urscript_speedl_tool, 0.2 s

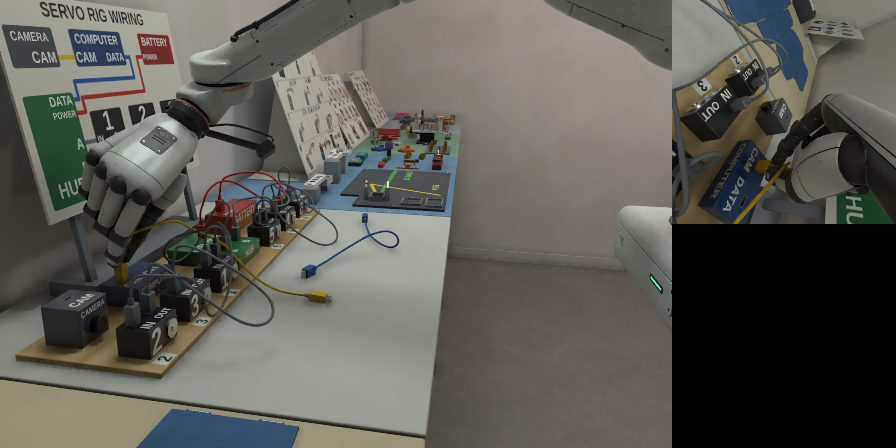R -301 263 771, -48 87 7, -21 -4 -98, 0, tips 29 59 176, 30 80 176, 8 53 98, -14 52 85, -30 52 79. Base. Camera 344, 0 28 96, 100 -1 0

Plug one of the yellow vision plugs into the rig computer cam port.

speedl(in_tool([-0.012, 0.003, -0.015, 0.00, 0.00, 0.00]), a=5)
rq_move(255)
set_thumb([0.000, 0.000, 0.000])
set_index([0.000, 0.000, 0.000])
set_middle([0.000, 0.000, 0.000])
set_ring([0.000, 0.000, 0.000])
set_little([0.000, 0.000, 0.000])
set_base([0.000, 0.000, 0.00])
